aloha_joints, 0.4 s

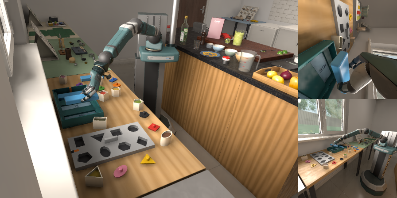R joints 32 63 52 8 -62, 760 -457 117, 16 -72 -67, 97 23 -2, 30, tips 16 16 124, 15 78 125, 6 45 62. Torso joints 635. Base. Camera 1735 -276 643, -87 14 -48, 13 99 5
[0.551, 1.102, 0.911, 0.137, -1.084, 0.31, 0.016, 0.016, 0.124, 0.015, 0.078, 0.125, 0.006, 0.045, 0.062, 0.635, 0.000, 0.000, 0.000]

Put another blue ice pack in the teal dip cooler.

[0.554, 1.272, 0.731, 0.137, -1.087, 0.15, 0.016, 0.036, 0.121, 0.018, 0.056, 0.121, 0.006, 0.045, 0.062, 0.635, 0.000, 0.000, 0.000]
